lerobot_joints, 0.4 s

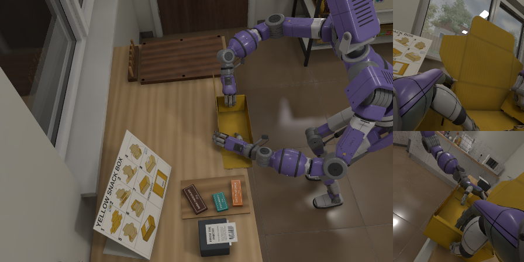R joints 108 37 -86 68 120 -63 -69, 581 -111 50, -1 8 -100, 2 100 8, 29, tips 15 25 124, 21 67 125, 4 71 125, -12 66 122. L joints 56 29 -32 81 110 -17 -26, 633 79 30, 31 -82 -48, -89 -6 -46, 89, tips 27 5 124, 21 -98 125, 4 -100 126, -12 -100 122. Torso joints 342. Base. Camera 733 1101 1429, 2 -61 -80, -100 6 -7
{"right_j1.pos": 108.3, "right_j2.pos": 36.7, "right_j3.pos": -86.2, "right_j4.pos": 68.2, "right_j5.pos": 120.3, "right_j6.pos": -62.9, "right_j7.pos": -69.2, "right_grip.pos": 30, "right_thumb_x.pos": 15.4, "right_thumb_y.pos": 25.1, "right_thumb_z.pos": 123.6, "right_index_x.pos": 21.2, "right_index_y.pos": 66.5, "right_index_z.pos": 125.0, "right_middle_x.pos": 4.2, "right_middle_y.pos": 70.6, "right_middle_z.pos": 124.6, "right_ring_x.pos": -12.4, "right_ring_y.pos": 65.8, "right_ring_z.pos": 121.8, "left_j1.pos": 55.5, "left_j2.pos": 29.3, "left_j3.pos": -31.8, "left_j4.pos": 80.8, "left_j5.pos": 109.9, "left_j6.pos": -17.0, "left_j7.pos": -26.3, "left_grip.pos": 93, "left_thumb_x.pos": 26.7, "left_thumb_y.pos": 5.2, "left_thumb_z.pos": 123.6, "left_index_x.pos": 20.9, "left_index_y.pos": -98.4, "left_index_z.pos": 125.2, "left_middle_x.pos": 4.2, "left_middle_y.pos": -99.6, "left_middle_z.pos": 125.7, "left_ring_x.pos": -12.1, "left_ring_y.pos": -99.5, "left_ring_z.pos": 122.0, "t1.pos": 341.8, "forward.pos": 0.0, "left.pos": 0.0, "turn_left.pos": 0.0}

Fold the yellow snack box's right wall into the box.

{"right_j1.pos": 107.9, "right_j2.pos": 35.6, "right_j3.pos": -87.7, "right_j4.pos": 66.8, "right_j5.pos": 117.3, "right_j6.pos": -62.4, "right_j7.pos": -68.6, "right_grip.pos": 21, "right_thumb_x.pos": 15.4, "right_thumb_y.pos": 30.6, "right_thumb_z.pos": 123.1, "right_index_x.pos": 21.2, "right_index_y.pos": 62.6, "right_index_z.pos": 124.1, "right_middle_x.pos": 4.1, "right_middle_y.pos": 67.4, "right_middle_z.pos": 125.3, "right_ring_x.pos": -12.4, "right_ring_y.pos": 62.7, "right_ring_z.pos": 121.8, "left_j1.pos": 54.2, "left_j2.pos": 27.6, "left_j3.pos": -30.4, "left_j4.pos": 79.9, "left_j5.pos": 110.1, "left_j6.pos": -17.9, "left_j7.pos": -30.1, "left_grip.pos": 100, "left_thumb_x.pos": 11.5, "left_thumb_y.pos": 16.4, "left_thumb_z.pos": 120.1, "left_index_x.pos": 21.9, "left_index_y.pos": -97.4, "left_index_z.pos": 126.2, "left_middle_x.pos": 4.2, "left_middle_y.pos": -99.8, "left_middle_z.pos": 125.7, "left_ring_x.pos": -12.1, "left_ring_y.pos": -99.7, "left_ring_z.pos": 122.0, "t1.pos": 341.5, "forward.pos": 0.1, "left.pos": 0.0, "turn_left.pos": 0.0}
